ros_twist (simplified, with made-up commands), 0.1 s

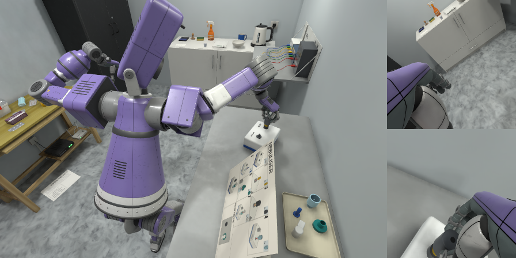R 473 -514 146, -1 1 -100, -34 -94 0, 28, tips 15 25 124, 24 68 125, 5 68 125, -10 43 56. L 441 372 307, 0 0 -100, -100 0 0, 96, tips 15 12 123, 21 -106 124, 4 -106 125, -13 -107 122. Base. Camera -438 -383 814, 71 24 -66, 29 -96 -4

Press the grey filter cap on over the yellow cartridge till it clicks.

right_twist: {linear: {x: 0.000, y: 0.000, z: 0.000}, angular: {x: 0.00, y: 0.00, z: 0.00}}
right_gripper: {position: 0.013}
right_thumb: {thumb_x: 0.000, thumb_y: 0.000, thumb_z: 0.000}
right_index: {index_x: 0.000, index_y: 0.000, index_z: 0.000}
right_middle: {middle_x: 0.000, middle_y: 0.000, middle_z: 0.000}
right_ring: {ring_x: 0.000, ring_y: 0.000, ring_z: 0.000}
left_twist: {linear: {x: 0.000, y: 0.000, z: 0.000}, angular: {x: 0.00, y: 0.00, z: 0.00}}
left_gripper: {position: 0.096}
left_thumb: {thumb_x: 0.000, thumb_y: 0.000, thumb_z: 0.000}
left_index: {index_x: 0.000, index_y: 0.000, index_z: 0.000}
left_middle: {middle_x: 0.000, middle_y: 0.000, middle_z: 0.000}
left_ring: {ring_x: 0.000, ring_y: 0.000, ring_z: 0.000}
cmd_vel: {linear: {x: 0.000, y: 0.000}, angular: {z: 0.00}}
